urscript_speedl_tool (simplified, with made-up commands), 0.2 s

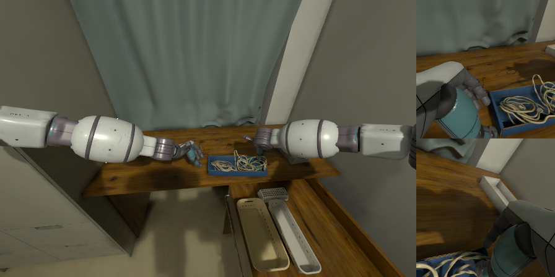R 328 590 634, 3 100 4, 66 -5 75, 14, tips 21 34 153, 23 82 155, 9 54 93. L -45 525 537, 53 85 1, 2 0 -100, 41, tips 21 -27 153, 30 -88 154, 6 -89 154. Base. Head 0 36. Camera 751, 0 58 81, 100 0 0

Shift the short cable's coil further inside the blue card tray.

right: speedl(in_tool([-0.003, 0.000, -0.001, 0.00, 0.00, 0.00]), a=5)
right: rq_move(237)
right: set_thumb([-0.001, 0.029, 0.000])
right: set_index([0.002, -0.023, 0.000])
right: set_middle([0.000, 0.000, 0.000])
left: speedl(in_tool([0.000, 0.000, 0.000, 0.00, 0.00, 0.00]), a=5)
left: rq_move(168)
left: set_thumb([0.000, 0.000, 0.000])
left: set_index([0.000, 0.000, 0.000])
left: set_middle([0.000, 0.000, 0.000])
set_base([0.000, 0.000, 0.00])
set_head([0.00, 0.00])
